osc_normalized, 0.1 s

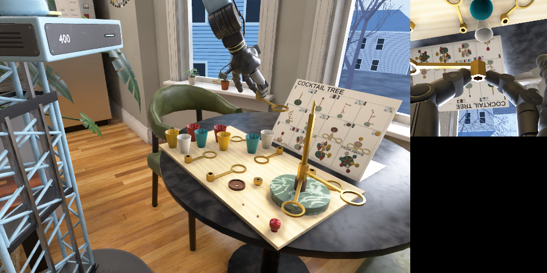R 607 399 272, 44 31 -84, -48 87 7, 18, tips 0 -22 175, 30 94 177, 0 18 177, -30 94 177. Base. Camera 531 -562 513, -11 91 -41, 99 12 -1

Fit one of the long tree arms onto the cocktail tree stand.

[0.054, -0.124, 0.049, 0.006, 0.002, 0.151, 0.96, 0.000, 0.000, 0.000, 0.000, 0.000, 0.000, 0.000, 0.000, 0.000, 0.000, 0.000, 0.000, 0.000, 0.000, 0.000]
